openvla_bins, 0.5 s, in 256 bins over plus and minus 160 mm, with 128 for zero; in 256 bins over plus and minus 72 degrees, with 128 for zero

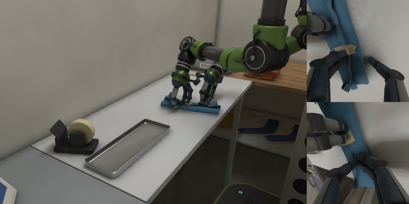R 214 2 1120, -36 93 -3, 55 24 80, 0, tips 0 -3 145, 12 2 145, -12 1 146. L 117 5 1110, 4 89 45, -66 36 -66, 49, tips 0 32 146, 12 -35 147, -12 -33 146. Base. Camera 470, 1 -92 -39

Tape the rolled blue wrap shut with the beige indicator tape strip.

128 128 128 128 128 128 0 128 128 128 128 128 128 128 128 128 128 117 123 128 128 128 87 128 128 128 128 131 128 128 130 128 128 128 128
